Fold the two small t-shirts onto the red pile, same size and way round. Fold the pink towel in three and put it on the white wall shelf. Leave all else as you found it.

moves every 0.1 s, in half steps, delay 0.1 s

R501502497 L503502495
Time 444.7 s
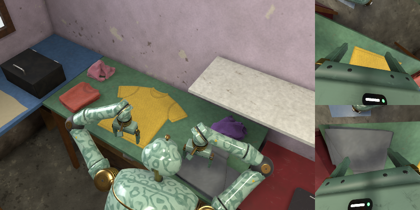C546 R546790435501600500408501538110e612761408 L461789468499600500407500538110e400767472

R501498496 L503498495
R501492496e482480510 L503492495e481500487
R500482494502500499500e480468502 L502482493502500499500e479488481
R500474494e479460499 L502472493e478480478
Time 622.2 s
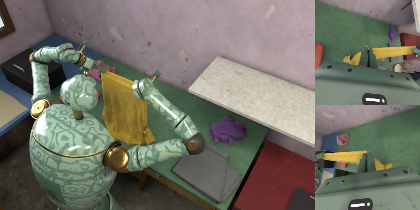C546 R486731497499570572590531471003e535725415 L432733534566570526561469427004e342729554

hold
hold
hold
hold
hold
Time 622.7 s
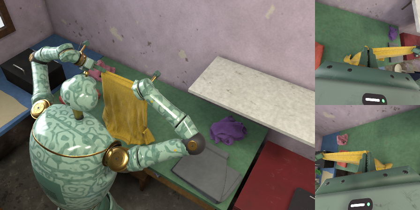C546 R486731497499570572590531471003e535725415 L432733534566570526561469427004e342729554

hold
hold
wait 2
R506506506 L504506507
R511514515497502499500 L511514515501498502500
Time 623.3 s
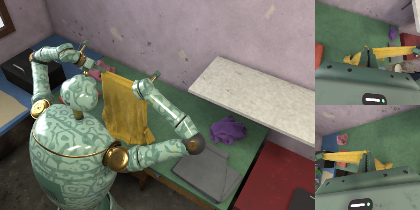C546 R486731497499570572590531471003e535725415 L432733534566570526561469427004e342729554

R519524525495504497500 L517522526499496504500
R523530531493504498500 L521530533500496506500
R525534532494504500500 L524534534500496506500
R526534534496504499500 L524534534499496504500
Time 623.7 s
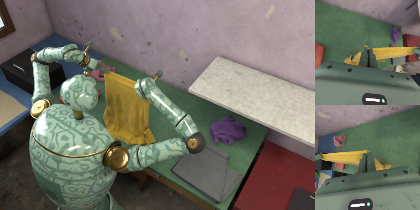C546 R489736502501572570590529468003e536727418 L435738539564572527563471428004e344731555

R524534534495504497500 L524534534499496504500
R523536532493504498500 L522534535500496506500
R525536532493504498500 L521536533500496506500
R524536530495504497500 L523536532500496506500
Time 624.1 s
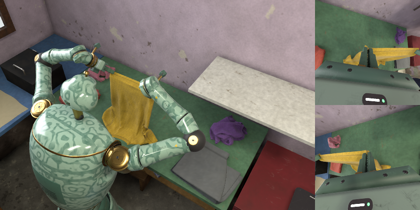C546 R494744510503575566590527465003e537729422 L440746546560575528566473430004e347735557

R523538531495504497500 L521538533500496506500
R523538531495504497500 L521536531499496504500
R523538531495502497500e497504518 L521538531499496504500
R522540529495502497500e499506517 L521538531502498506500
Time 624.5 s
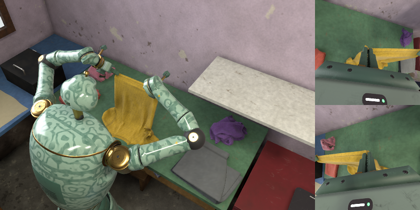C546 R499752517506577563589525462003e537732427 L445754553557577529569475432004e350738558

R522538529495504497500 L521538531502498506500
R522540529495504497500 L519538532500496506500
R520540529495504497500 L519540532500496506500
R521542527495504497500 L520542529500496506500
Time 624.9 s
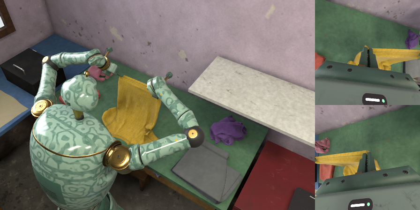C546 R503761524508579560589522459003e537734431 L449763560553579530571478433004e354741559

R521542527495504497500 L518542530
R521542527495504497500 L518540530502496506500
R519542527495504497500 L518542530502496506500
R521544527495504497500 L520542529500496506500
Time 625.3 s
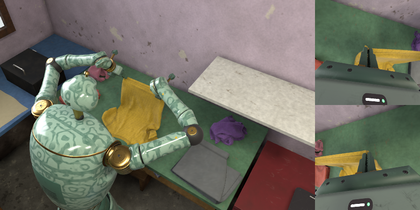C546 R507770530511581557588519456003e537738436 L453772566549581531573481435004e358745560

R521542527495504497500 L518542530500496506500
R521542527495502497500 L518542530502496506500
R521544525495502497500 L517542528502498506500
R521544525495504497500 L517542528500498506500
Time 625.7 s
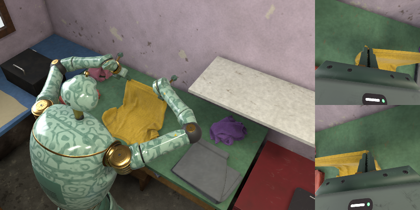C546 R512779536512583554587516454003e536741441 L458781572545583532576484437004e362749561

R521544525495504497500 L516544530500496506500
R519544525495504497500 L518544530502496506500
R519544525495504497500 L517542528502496506500
R521544525494504496500 L515542527
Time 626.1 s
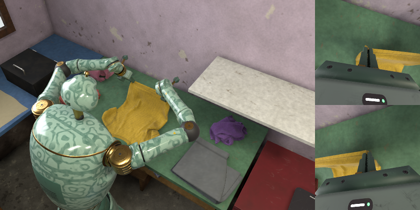C546 R516789542515585550586514452003e534745447 L462791578541585533577487438004e368753561

R520544523 L516544529501496504500
R518544524497502497500 L516544529502496506500
R520546523494504496500 L517544528502498506500
R520544523 L517544526502496506500
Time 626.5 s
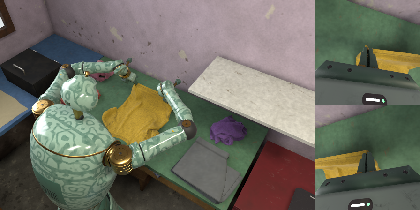C546 R519798548517586547586511450003e532750452 L466800584537586534579489440004e373757560

R518544524496504495500 L515544527504496505500
R520544523496504495500 L515544527504498505500
R520546523496502495500 L515544527502498506500
R518546522497502497500 L514544525502496506500
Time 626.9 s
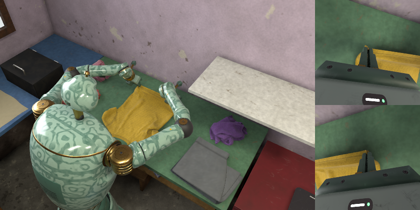C546 R523808553520587544585507448003e529754458 L469810590534587535580493441004e379761559

R517540520497504497500 L512540523504496505500
R516534516497504497500 L509536520
R512526511497502497500 L507526517501498504500
R509520508 L506518511501498504500
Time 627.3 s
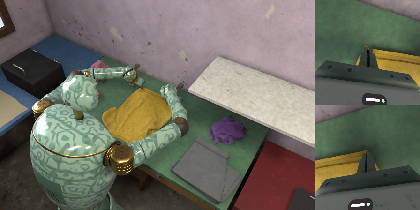C546 R526817558522588542584505446003e525759464 L473819595531588536581496442004e386765557

L502510506
R504504499499502498500
hold
hold
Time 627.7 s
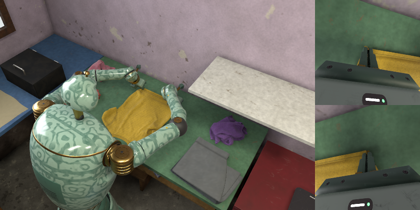C546 R527819559523588541584504446003e523761465 L474821596529588537582497443004e388766556

hold
R501500497499500498524 L496500501501500502524
hold
hold
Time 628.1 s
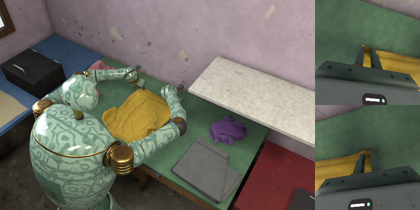C546 R528820559523588541584503446027e523761465 L473821596529588537582497443027e388766556

hold
L502498499
hold
hold
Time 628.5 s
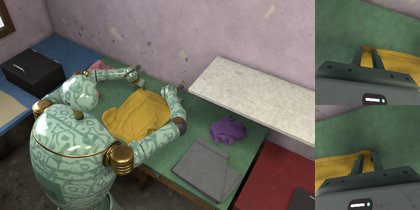C546 R528820559524588541584503446027e523761465 L473821596529588537582497443028e388766556

hold
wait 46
R501482496500500500503 L496482499502500499503
R502464493500500500506 L491464497500498500505
R500448487498500501500 L485448492
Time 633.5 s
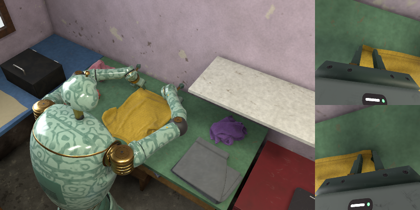C546 R528817559524588541584503446033e524760465 L473819596529588538582498443033e388765556

R496440480 L482440489496496499500
R493436477495500504500 L478438484490490501500
R489442474491502505500 L474440479486486502500
R487444473489502506500 L473442475484484503500
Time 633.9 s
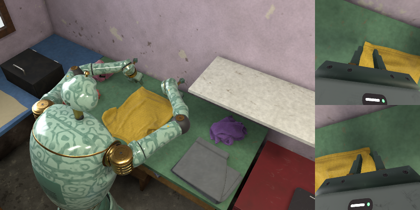C546 R527804555522590538584503445033e526752462 L469806593526590534585495448033e384758558

R486446471489500506500 L469446470482484504500
R485446467489500506500 L467448462482484504500
R482450464489502506503 L466448459484484501503
R479452463489502506500 L464450453484484501500
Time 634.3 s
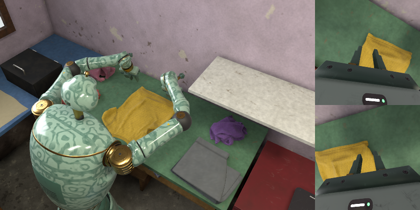C546 R524793548518593531583502445034e527744460 L462794586521594526591491459035e380750559

R479454461489500506500 L462454447482484504500
R478458457489500506500 L459456444482482504500
R475462456489500506500 L457460440482484504500
R474468458491500505500 L458466442484486503500
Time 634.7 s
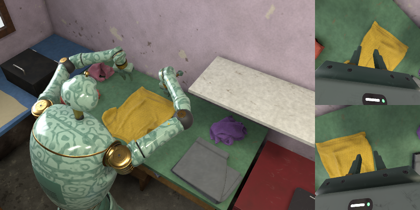C546 R519783539515596523583501444036e528737456 L454784575517597517596488473036e374744560

R475474462491500505500 L464472447486488502500
R482482470493502504500 L471480457489490504500
R487488479 L480488471492492502500
R492494490496500501500 L491494484
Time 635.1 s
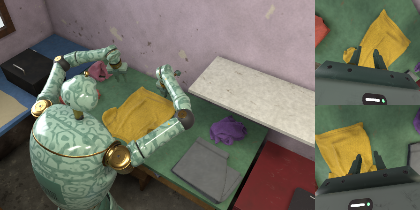C546 R514778531512598518583500444036e528732452 L446778565514599509598487483036e369741560

R497496497 L496496495498500501500
L499498498
hold
hold
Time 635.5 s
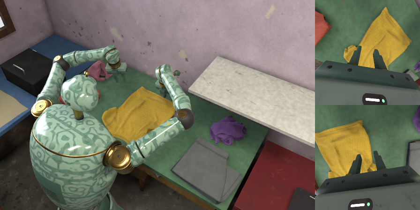C546 R514778530512598517583500444036e528731452 L446778564514599508598487484036e368741560

hold
B501500504
B504498517
B509497533
B513496546
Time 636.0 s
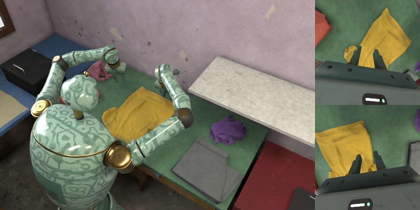C546 R512777533511598517584500446036e528731455 L443778565514599508598488486036e366741559

R499500503500500500500 B514495553
B514495553
B512496546
L499498498 B509497534
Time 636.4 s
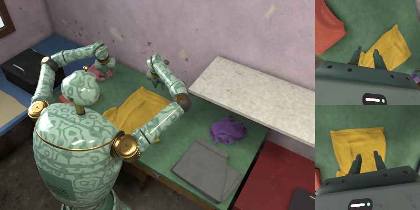C546 R499778554508598518591500459036e527732479 L426778575512599510599488501036e350741557

B505498517
hold
hold
hold
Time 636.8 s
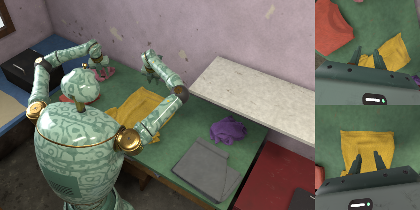C546 R493778562507598519594500465036e525732489 L419778578512599511599487507036e344741555

hold
hold
hold
R495504510502502499500 L492504482498506501500
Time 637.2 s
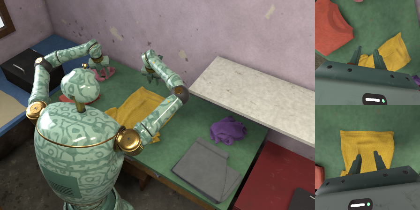C546 R493778562507598519594500465036e526732489 L419778578512599511599488507036e344741555

R487510525503504497500 L486510463497514503500
R479518540503508497500 L480518445496522506500
R476524550505510496497 L477524434494528506497
R472530551506510494500 L478530432492530507500
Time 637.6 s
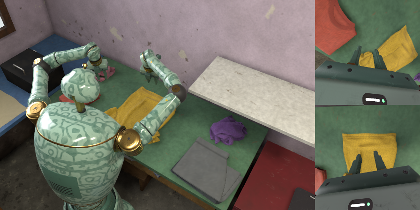C546 R490780567509598520592499462036e522733493 L416780570510599508599490497036e341742555

R470532550506510494500 L481532435490532508500
R470536550507510496500 L486536444490532508500
R469538548507508496500 L493538452492530507500
R469540546508508498500 L498542456494526506500
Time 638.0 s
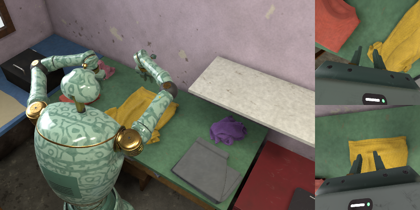C546 R484788578515596523589497455033e512737502 L412788557506600500596494474033e338745555

R467544542506508500500 L502546460494522508500
R467548542506508500500 L509552461496522508500
R467550540506508498500 L516554465496522506500
R467548536506508498500 L518552471496518506500
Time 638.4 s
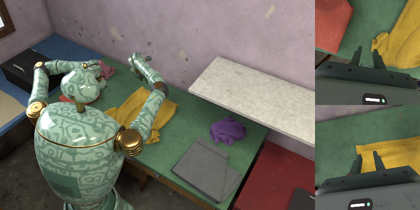C546 R477798588517595526586498449033e501744509 L413798548500600495590498457033e341749556

R472544530506506500500 L518546477497516505500
R479534519506504500500 L516536484499512503500
R485522513 L511526490499508503500
R492510507502502499500 L506512494
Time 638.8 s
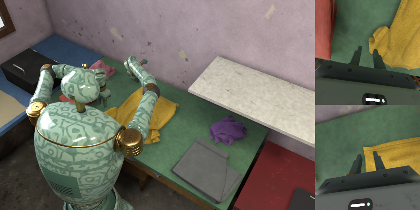C546 R471807595519594528583500445033e491751513 L417809542496600493584500446033e348754557

hold
hold
hold
R502506499 L501506497
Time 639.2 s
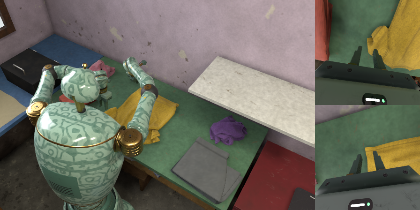C546 R470809596519594528583500444033e489752514 L418810542495600493583500445033e349755558

R506516500500500500497 L504516492
R511526501 L506526487
R513532500 L508532485502502499500
R511532501 L508532487
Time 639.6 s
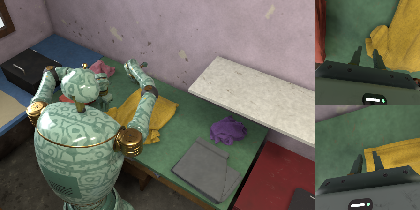C546 R471813596519594528583500444030e489754514 L419815540495600493583500444033e350757558

R508526499 L508528487
R506518500500498500500 L505520490
R504514501 L504514492
R502506499
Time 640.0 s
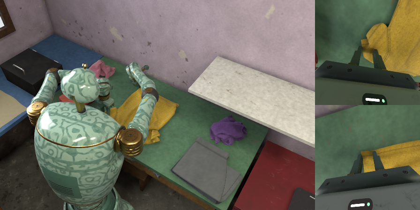C546 R473819596519594528583500445030e490758514 L420820538495600493583500444033e352761558

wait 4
R499498498
hold
L499500498
hold
hold
hold
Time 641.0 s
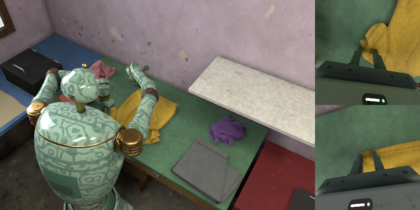C546 R474820596519594528583500445030e490759514 L421821537495600493583500444033e353762558

hold
R500502500 L499502498
hold
R500502500 L500502500
R502502499 L500504500
R502504499 L499504498
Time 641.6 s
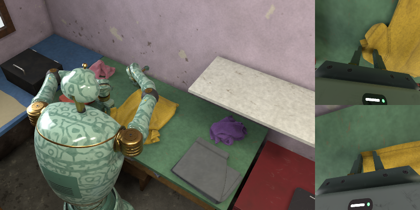C546 R474820597519594528583500445030e489759514 L421822538495600493583500444033e353762558

R500504500 L499502498
R500504500 L499502498
L499504498
R500504500500500500493 L499504498500500500493
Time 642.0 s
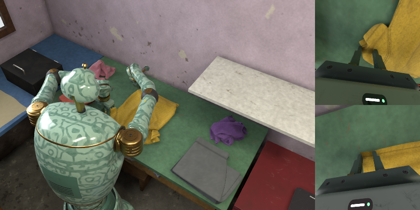C546 R474821597519594528583500445030e489760514 L420822537495600493583500444033e353763557

hold
L500504500
hold
R500504500500500500497 L500502500498500501495
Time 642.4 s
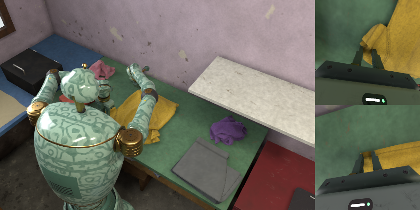C546 R474821597519594528583500444023e489760514 L421823537496600494583500444026e353763557

hold
R498504501500500500494 L500502500500500500494
hold
R500504500501500502496 L498502501500500500495
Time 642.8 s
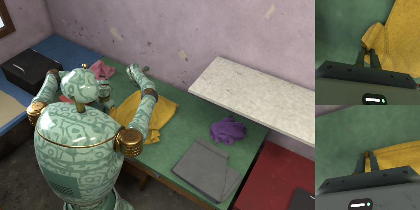C546 R474821597519594529583500444014e489760514 L421823537495600493583500444015e353763557

hold
R497504499500500500495 L500504500500500500494
R497504499500500500495 L500504500500500500494
R500504500 L499502498
